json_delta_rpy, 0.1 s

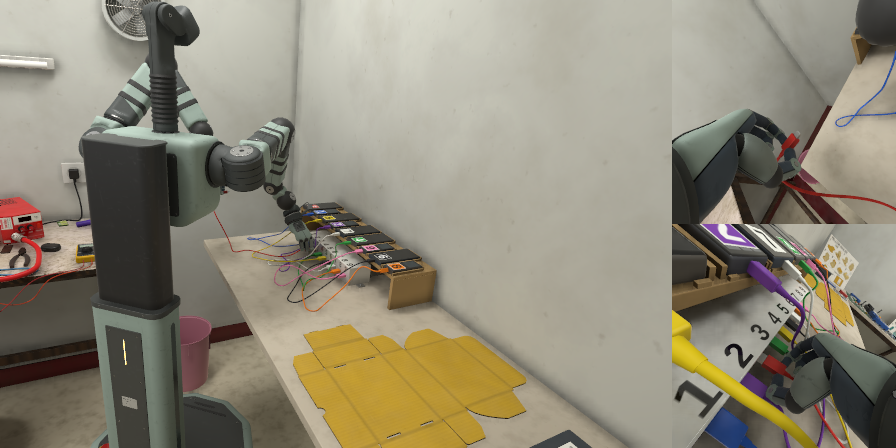R 421 -297 23, 14 -20 -97, -76 -65 2, 5, tips 15 26 90, 15 50 92, 5 38 54, -8 36 47. L 381 19 201, 4 -11 -99, -94 -35 0, 2, tips 15 -28 90, 16 -48 92, 5 -38 52, -9 -36 47. Base. Camera -958 -711 647, 92 22 -33, 25 -96 8

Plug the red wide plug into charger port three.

{"right": {"position": {"x": 1.0, "y": -0.3, "z": -0.3}, "grip": 0.00}, "left": {"grip": 0.00}}
